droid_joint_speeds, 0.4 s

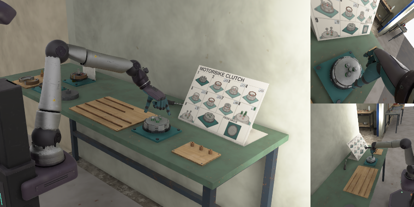R joints -25 23 -42 92 -18 48 60, 562 -146 106, 0 0 -100, 47 -88 0, 70, tips 15 -11 123, 15 104 124, 6 43 74, -10 40 66, -21 39 60. Torso joints 541. Base. Camera -635 -1314 787, 66 66 -36, 70 -71 0

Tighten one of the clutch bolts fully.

[-0.01, 0.25, 0.01, -0.29, 0.10, 0.23, 0.21, 0.60, 0.001, 0.045, 0.002, 0.000, -0.042, 0.003, 0.000, 0.000, 0.000, 0.000, 0.000, 0.000, 0.000, 0.000, 0.000, 0.000, 0.000, 0.000, 0.000]
